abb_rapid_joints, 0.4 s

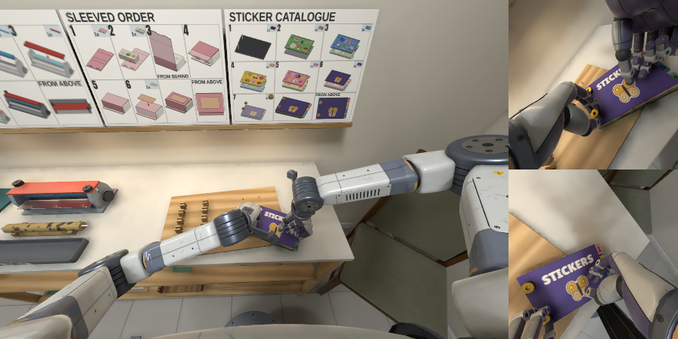R joints 90 42 -118 123 73 -69 167, 393 -122 50, -7 56 -82, 11 -82 -57, 13, tips 15 33 124, 23 61 125, 6 61 125, -10 40 66, -21 39 59. L joints 33 23 -67 122 10 -86 52, 416 -12 44, 3 -1 -100, -93 38 -3, 11, tips 16 -34 123, 23 -60 125, 6 -61 125, -10 -40 63, -21 -39 57. Torso joints 729. Base. Head -3 45. Camera 129 -3 622, 70 -3 -71, -4 -100 0
T_ROB_R: MoveAbsJ [90.3,41.5,-118.2,123.0,73.4,-69.1,167.5], vmax, fine, tool0;
T_ROB_R: g_MoveTo 12.8;
T_ROB_R: Set_thumb [15.3,33.0,124.2];
T_ROB_R: Set_index [23.4,61.0,125.3];
T_ROB_R: Set_middle [6.4,60.7,125.0];
T_ROB_R: Set_ring [-9.7,40.1,65.9];
T_ROB_R: Set_little [-21.4,38.9,59.4];
T_ROB_L: MoveAbsJ [32.9,23.2,-67.5,122.1,9.7,-86.5,52.5], vmax, fine, tool0;
T_ROB_L: g_MoveTo 11.3;
T_ROB_L: Set_thumb [15.5,-34.1,123.4];
T_ROB_L: Set_index [23.5,-59.5,124.9];
T_ROB_L: Set_middle [5.6,-61.2,125.0];
T_ROB_L: Set_ring [-9.8,-39.9,63.5];
T_ROB_L: Set_little [-20.9,-39.0,56.9];
Set_torso [728.7];
Set_base [0.0,0.0,0.0];
Set_head [-2.5,45.5];

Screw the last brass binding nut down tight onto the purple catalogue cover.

T_ROB_R: MoveAbsJ [89.6,41.7,-118.5,122.5,73.0,-68.2,167.0], vmax, fine, tool0;
T_ROB_R: g_MoveTo 20.3;
T_ROB_R: Set_thumb [15.2,33.0,124.2];
T_ROB_R: Set_index [24.1,66.2,126.5];
T_ROB_R: Set_middle [7.2,71.2,127.9];
T_ROB_R: Set_ring [-9.8,40.1,66.1];
T_ROB_R: Set_little [-21.2,38.9,59.5];
T_ROB_L: MoveAbsJ [46.8,33.7,-72.2,114.4,53.3,-57.8,2.5], vmax, fine, tool0;
T_ROB_L: g_MoveTo 0.0;
T_ROB_L: Set_thumb [16.7,-52.9,116.5];
T_ROB_L: Set_index [22.3,-49.6,121.9];
T_ROB_L: Set_middle [5.4,-51.8,121.1];
T_ROB_L: Set_ring [-9.8,-39.7,58.9];
T_ROB_L: Set_little [-19.9,-39.0,54.2];
Set_base [0.0,0.1,0.0];
